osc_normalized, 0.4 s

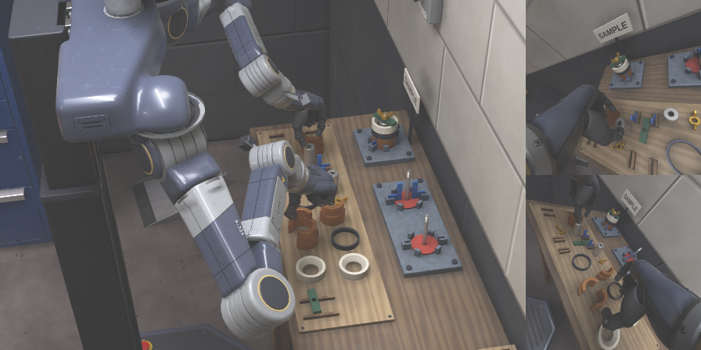R 334 -63 102, -4 6 -100, 83 56 0, 39, tips 15 9 116, 15 84 116, 6 43 74, -9 40 66, -21 39 60. L 388 184 89, 6 -7 -100, -81 -59 0, 22, tips 15 -21 124, 15 -72 125, 6 -44 74, -10 -41 65, -21 -39 59. Base. Camera 112 -1357 1299, 8 76 -64, 99 -14 -5

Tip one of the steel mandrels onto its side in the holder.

[0.000, 0.000, 0.000, 0.000, 0.000, 0.000, 0.19, 0.000, 0.000, 0.000, 0.000, 0.000, 0.000, 0.000, 0.000, 0.000, 0.000, 0.000, 0.000, 0.000, 0.000, 0.000, -0.025, 0.020, 0.000, 0.000, 0.000, 0.000, 0.55, 0.000, 0.000, 0.000, 0.000, 0.000, 0.000, 0.000, 0.000, 0.000, 0.000, 0.000, 0.000, 0.000, 0.000, 0.000, 0.000, 0.000, 0.000]
